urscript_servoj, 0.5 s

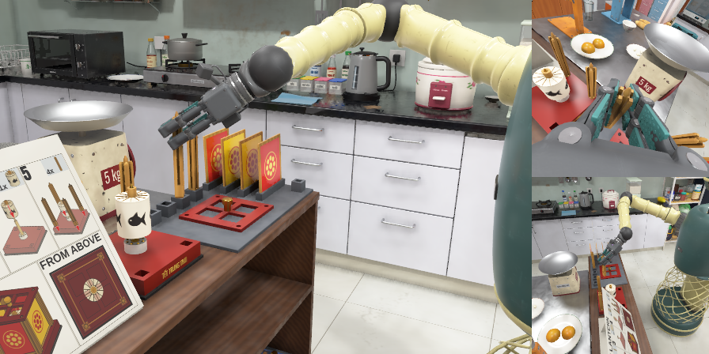R joints 109 33 74 115 47 54 78, 800 67 211, 75 35 -56, 43 -90 1, 17. Torso joints 538. Base. Camera 209 947 468, 38 -87 -31, -91 -41 1
servoj([1.9060, 0.5692, 1.3000, 2.0146, 0.8210, 0.9488, 1.3591])
rq_move(216)
set_torso([0.538])
set_base([0.000, 0.000, 0.0000])

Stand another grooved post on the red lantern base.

servoj([1.9379, 0.5219, 1.2894, 2.0027, 0.9977, 0.6474, 1.0630])
rq_move(255)
set_base([0.000, 0.000, 0.0001])
